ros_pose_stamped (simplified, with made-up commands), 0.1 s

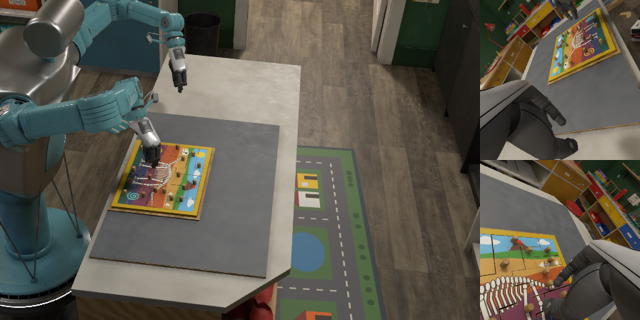R 494 -115 101, -1 0 -100, 62 -78 -1, 12, tips 15 27 124, 15 65 125, 7 44 70. L 500 312 108, 0 0 -100, -50 86 0, 13, tips 15 -27 125, 15 -66 126, 6 -43 74. Base. Camera 842 -1584 1271, -4 79 -61, 99 10 6
right_pose: {position: {x: 0.4943, y: -0.1152, z: 0.1006}, orientation: {x: -0.944, y: -0.330, z: 0.004, w: 0.003}}
right_gripper: {position: 0.0125}
right_thumb: {thumb_x: 0.0151, thumb_y: 0.0267, thumb_z: 0.1243}
right_index: {index_x: 0.0155, index_y: 0.0645, index_z: 0.1254}
right_middle: {middle_x: 0.0067, middle_y: 0.0438, middle_z: 0.0698}
left_pose: {position: {x: 0.4997, y: 0.3123, z: 0.1075}, orientation: {x: -0.260, y: 0.966, z: -0.001, w: 0.001}}
left_gripper: {position: 0.0132}
left_thumb: {thumb_x: 0.0149, thumb_y: -0.0266, thumb_z: 0.1248}
left_index: {index_x: 0.0152, index_y: -0.0665, index_z: 0.1256}
left_middle: {middle_x: 0.0062, middle_y: -0.0432, middle_z: 0.0742}
base: {forward: 0.0000, left: 0.0000, turn_left: 0.000}

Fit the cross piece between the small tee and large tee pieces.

right_pose: {position: {x: 0.5153, y: -0.1482, z: 0.1180}, orientation: {x: -0.879, y: -0.477, z: 0.001, w: 0.005}}
right_gripper: {position: 0.0134}
right_thumb: {thumb_x: 0.0151, thumb_y: 0.0269, thumb_z: 0.1243}
right_index: {index_x: 0.0152, index_y: 0.0666, index_z: 0.1255}
right_middle: {middle_x: 0.0067, middle_y: 0.0438, middle_z: 0.0710}
left_pose: {position: {x: 0.4998, y: 0.3121, z: 0.1075}, orientation: {x: -0.260, y: 0.966, z: -0.001, w: 0.001}}
left_thumb: {thumb_x: 0.0151, thumb_y: -0.0262, thumb_z: 0.1247}
left_index: {index_x: 0.0151, index_y: -0.0663, index_z: 0.1255}
left_middle: {middle_x: 0.0061, middle_y: -0.0431, middle_z: 0.0742}
